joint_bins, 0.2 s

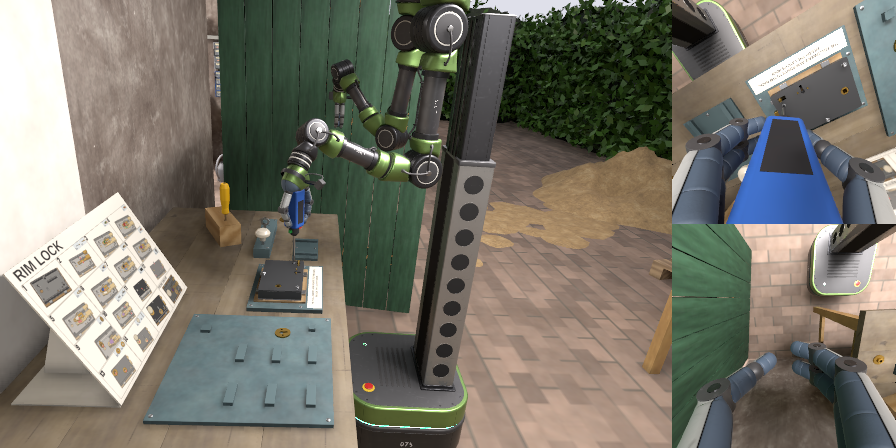R joints 37 0 138 -30 -107 -149, 323 -470 303, 0 0 -100, -8 100 0, 16, tips 0 -17 146, 12 16 147, -12 16 146. L joints 16 -6 119 -27 -82 -140, 433 370 170, 0 1 -100, 52 86 1, 35, tips 0 26 144, 12 -26 146, -12 -26 146. Torso joints 789. Base. Camera 339 1507 616, -2 -93 -37, -100 -1 6

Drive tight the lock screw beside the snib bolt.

128 128 128 128 128 128 31 128 128 128 128 128 128 128 128 128 128 128 128 128 128 128 42 128 128 128 128 128 128 128 128 128 128 128 128 128
